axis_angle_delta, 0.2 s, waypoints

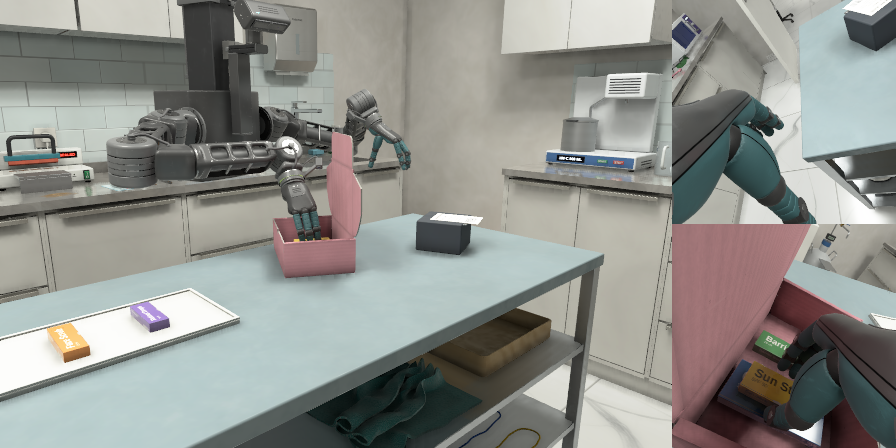R 509 -269 38, 14 11 -98, 65 -76 1, 43, tips 15 17 125, 21 76 126, 4 75 125, -12 76 122. L 489 249 155, 0 0 -100, -100 0 0, 96, tips 15 12 123, 21 -105 124, 4 -106 125, -13 -107 122. Base. Camera 1095 -1265 356, -45 86 -24, 89 46 -1

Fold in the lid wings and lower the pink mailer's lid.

right position: 0.1 -0.1 3.0; rotation: 0.02 -0.04 1.00 1.0; gripper: 3.3; thumb: 0.0 0.6 0.0; index: 0.0 -0.6 0.0; middle: 0.0 -0.4 0.1; ring: 0.0 -0.5 0.0
left position: 0.0 -1.5 0.3; rotation: -0.29 -0.15 -0.94 4.8; gripper: 7.9; thumb: 0.0 -1.3 0.1; index: 0.0 1.3 0.1; middle: 0.0 1.3 0.0; ring: 0.0 1.2 0.0
base: 0.0 0.0 0.0
